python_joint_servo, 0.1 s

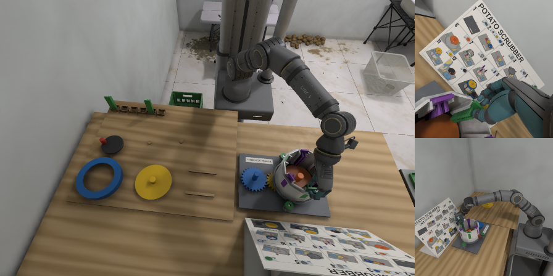R joints -20 35 11 61 -32 56 40, 601 221 1004, -1 -5 -100, 100 -3 -1, 16, tips 12 25 105, 20 54 105, 6 54 105. Torso joints 479. Base. Camera 830 -87 1621, -53 -4 -85, -8 100 0
arm.servo_j([-0.349, 0.616, 0.199, 1.072, -0.551, 0.971, 0.696])
arm.gripper.move(0.016)
arm.move_thumb(0.012, 0.025, 0.105)
arm.move_index(0.020, 0.054, 0.105)
arm.move_middle(0.006, 0.054, 0.105)
torso.move(0.479)
base.move(0.000, 0.000, 0.000)

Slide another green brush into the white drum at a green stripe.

arm.servo_j([-0.352, 0.571, 0.183, 1.064, -0.548, 1.042, 0.728])
arm.gripper.move(0.019)
arm.move_thumb(0.012, 0.023, 0.104)
arm.move_middle(0.006, 0.055, 0.105)
